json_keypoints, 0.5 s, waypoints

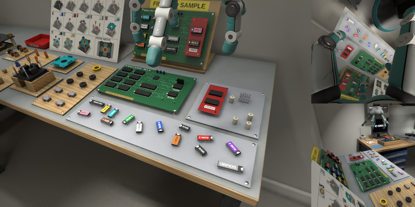R 518 -40 277, 0 0 -100, -8 100 0, 136, tips 0 -76 147, 113 -37 129, 45 62 147, -45 62 147, -113 -37 129. Camera 269 -257 406, 48 60 -64, 74 -67 -7
{"arm": {"points": [518.8, -40.3, 397.1, 524.7, -118.2, 277.1, 512.2, 37.6, 277.2], "thumb": [0.0, -76.2, 146.9], "index": [112.7, -36.7, 129.2], "middle": [44.8, 61.6, 147.0], "ring": [-44.8, 61.6, 147.0], "little": [-112.7, -36.7, 129.2]}}

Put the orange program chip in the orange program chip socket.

{"arm": {"points": [518.3, -36.1, 343.7, 528.3, -97.1, 224.1, 508.1, 23.6, 223.4], "thumb": [0.0, -63.9, 147.0], "index": [113.2, -37.0, 129.2], "middle": [32.2, 44.7, 147.0], "ring": [-32.2, 44.7, 147.0], "little": [-113.2, -37.0, 129.2]}}
